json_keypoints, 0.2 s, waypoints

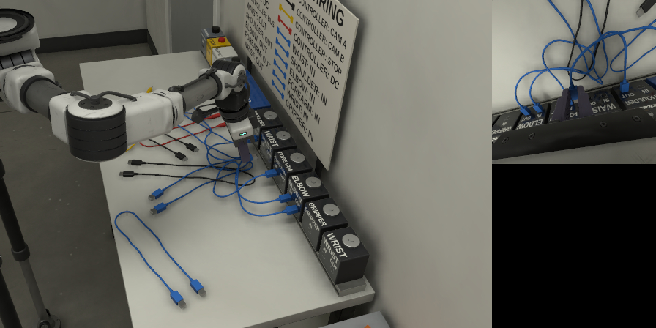R 718 -115 897, 22 -1 -98, 5 100 0, 15. Base. Camera 364 -1055 1696, 28 72 -64, 95 -31 6
{"arm": {"points": [691.8, -113.9, 1014.0, 717.3, -132.6, 896.9, 719.1, -97.9, 896.9]}, "base": [0.0, 0.0, 0.000]}

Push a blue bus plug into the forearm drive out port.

{"arm": {"points": [700.5, -160.3, 995.6, 728.1, -171.2, 878.9, 728.3, -151.2, 878.8]}, "base": [-0.1, 0.0, 0.000]}
